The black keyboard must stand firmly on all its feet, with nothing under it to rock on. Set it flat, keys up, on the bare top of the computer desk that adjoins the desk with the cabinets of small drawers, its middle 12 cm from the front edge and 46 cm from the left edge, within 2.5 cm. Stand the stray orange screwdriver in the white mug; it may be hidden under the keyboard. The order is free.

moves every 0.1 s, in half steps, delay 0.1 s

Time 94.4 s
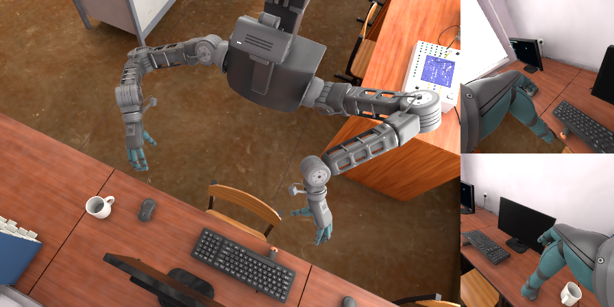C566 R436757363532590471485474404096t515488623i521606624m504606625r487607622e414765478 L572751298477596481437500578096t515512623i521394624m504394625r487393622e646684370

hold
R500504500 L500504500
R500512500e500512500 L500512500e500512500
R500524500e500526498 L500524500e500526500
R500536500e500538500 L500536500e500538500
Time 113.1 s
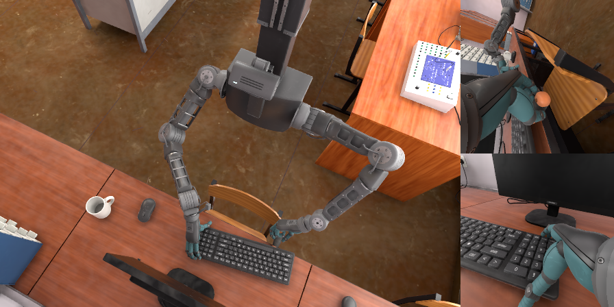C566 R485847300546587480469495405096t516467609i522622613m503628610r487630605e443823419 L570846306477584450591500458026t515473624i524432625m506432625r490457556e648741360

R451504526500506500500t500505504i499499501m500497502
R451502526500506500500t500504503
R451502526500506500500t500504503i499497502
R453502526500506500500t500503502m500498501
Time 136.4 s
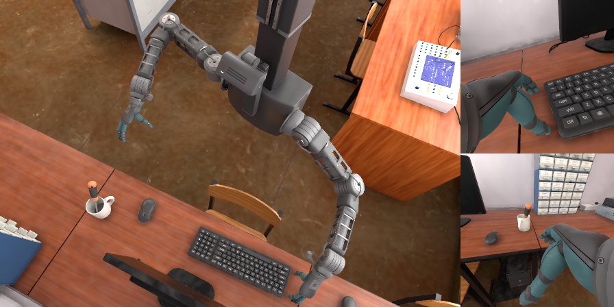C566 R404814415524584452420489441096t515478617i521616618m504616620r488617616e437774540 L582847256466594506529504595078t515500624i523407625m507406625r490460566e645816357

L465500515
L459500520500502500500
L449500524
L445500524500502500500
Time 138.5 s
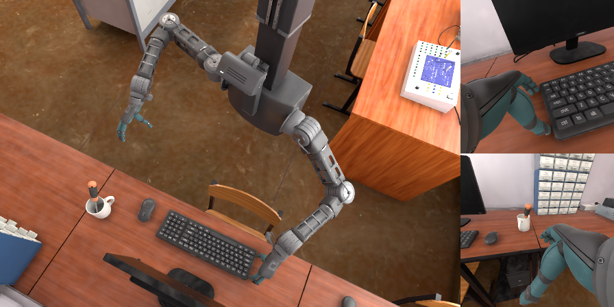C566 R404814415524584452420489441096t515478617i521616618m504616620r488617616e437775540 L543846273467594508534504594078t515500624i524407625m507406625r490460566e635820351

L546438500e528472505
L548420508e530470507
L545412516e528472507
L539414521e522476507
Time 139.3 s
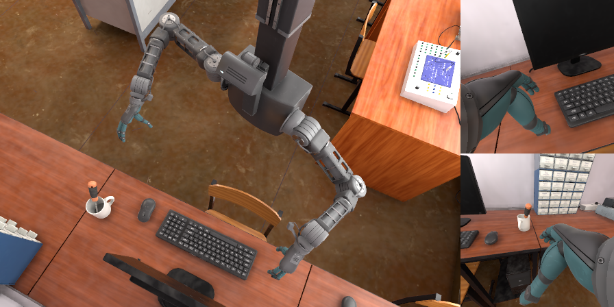C566 R404814415524584452420489441096t515478617i521616618m504616620r488617616e437774540 L559817278467594507534505594078t515500624i524407625m507406625r490460566e644811353

hold
hold
hold
hold
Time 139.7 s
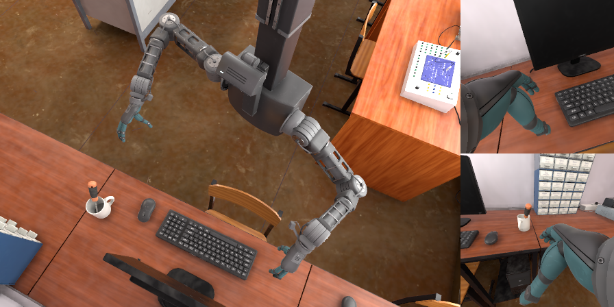C566 R404814415524584452420489441096t515478617i521616618m504616620r488617616e437775540 L560816278467594508534504594078t515500624i524407625m507406625r490460566e645811353

L500500500
hold
hold
hold
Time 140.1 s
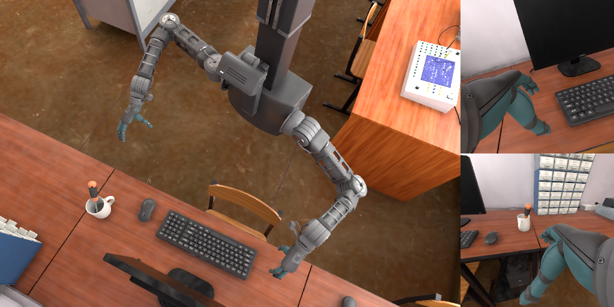C566 R404814415524584452420489441096t515478617i521616618m504616620r488617616e437775540 L560816278467594508534504594078t515500624i524407625m507406625r490460566e645811353

hold
hold
hold
hold
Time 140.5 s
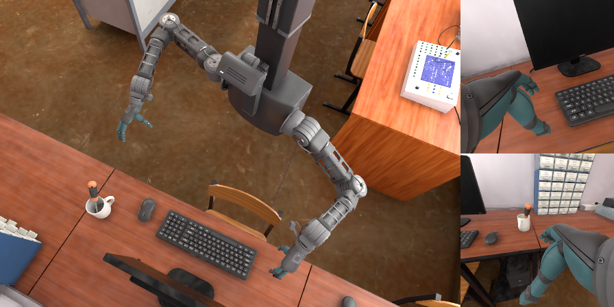C566 R404814415524584452420489441096t515478617i521616618m504616620r488617616e437775540 L560816278467594508534504594078t515500624i524407625m507406625r490460566e645811353

done
